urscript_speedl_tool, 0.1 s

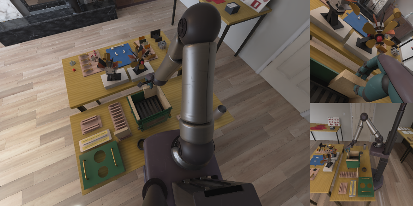R -32 728 516, -1 100 0, -37 -1 93, 14, tips 15 32 125, 24 60 126, 6 61 125, -10 43 56, -22 42 51. Base. Camera 982, 0 88 47, 100 0 0

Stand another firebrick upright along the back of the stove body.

speedl(in_tool([-0.001, 0.006, 0.066, 0.00, 0.00, 0.00]), a=5)
rq_move(255)
set_thumb([0.000, 0.000, 0.000])
set_index([0.000, 0.000, 0.000])
set_middle([0.000, 0.000, 0.000])
set_ring([0.000, 0.000, 0.000])
set_little([0.000, 0.000, 0.000])
set_base([0.000, 0.000, 0.00])
